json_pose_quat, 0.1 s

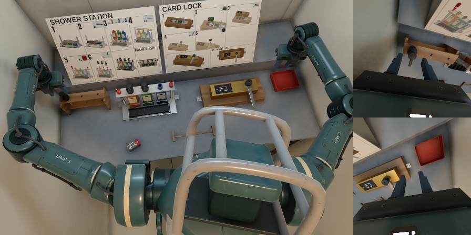R 580 -357 191, 1 0 -100, 0 -100 0, 34. L 458 591 182, 1 -1 -100, 16 -99 1, 50. Base. Camera 8 100 1089, 35 0 -94, 0 -100 0
{"right": {"position": [0.580, -0.357, 0.191], "rotation": [0.000, 1.000, 0.002, 0.003], "gripper": 0.034}, "left": {"position": [0.458, 0.591, 0.182], "rotation": [0.003, 0.997, 0.078, 0.007], "gripper": 0.050}, "base": [0.000, 0.000, 0.000]}

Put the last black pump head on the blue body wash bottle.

{"right": {"position": [0.581, -0.357, 0.190]}, "left": {"position": [0.459, 0.591, 0.159]}}
